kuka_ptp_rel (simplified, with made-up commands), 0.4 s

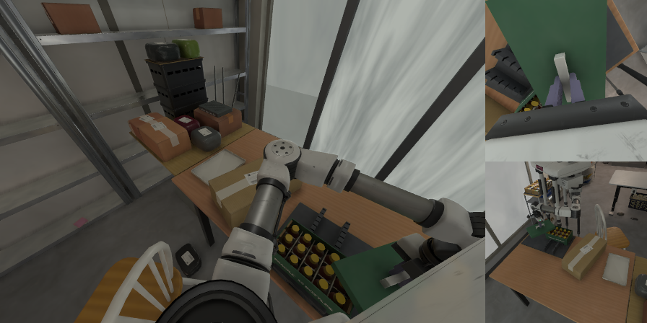R joints 35 96 86 115 83 91 -55, 215 -443 178, 0 0 -100, -99 10 0, 15. Torso joints 619. Base. Head -21 41. Camera 249 -30 668, 70 -26 -66, -35 -94 0

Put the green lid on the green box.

PTP_REL {A1 -8.80, A2 -0.88, A3 -1.40, A4 7.80, A5 -0.01, A6 0.56, A7 16.84}
GRIP(9.0)
